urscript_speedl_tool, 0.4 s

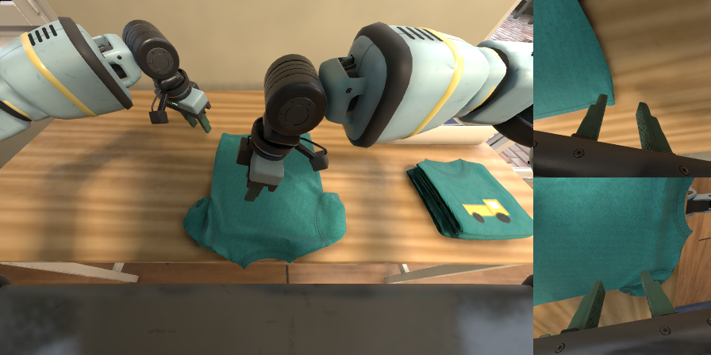R -33 318 205, -31 95 0, 0 0 -100, 48. L -190 331 415, 6 97 25, -89 -6 45, 39. Base. Head 0 55. Camera 1238, 0 82 57, 100 0 0

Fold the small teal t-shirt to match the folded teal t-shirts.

speedl(in_tool([-0.146, 0.033, 0.092, -0.01, -0.06, 0.00]), a=5) # right
rq_move(142) # right
speedl(in_tool([-0.060, -0.026, 0.067, -0.09, -0.12, -0.58]), a=5) # left
rq_move(171) # left
set_base([0.000, 0.000, 0.000])
set_head([0.00, 0.00])
